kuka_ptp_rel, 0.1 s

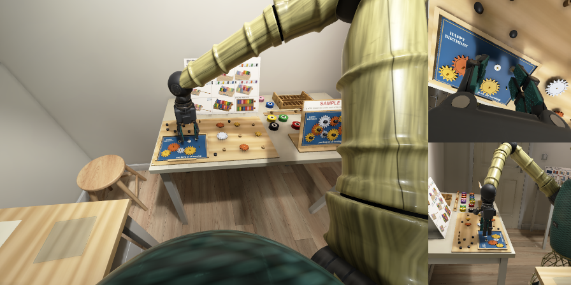R joints 133 19 48 110 -54 -58 61, 652 4 852, -1 0 -100, 7 -100 0, 53. Torso joints 449. Camera 130 -15 1301, 70 -13 -70, -19 -98 0

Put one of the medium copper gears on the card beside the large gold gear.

PTP_REL {A1 -0.04, A2 1.47, A3 -0.83, A4 -0.21, A5 -0.70, A6 -0.32, A7 -1.38}
GRIP(52.5)
SET_torso({t1 1.5})
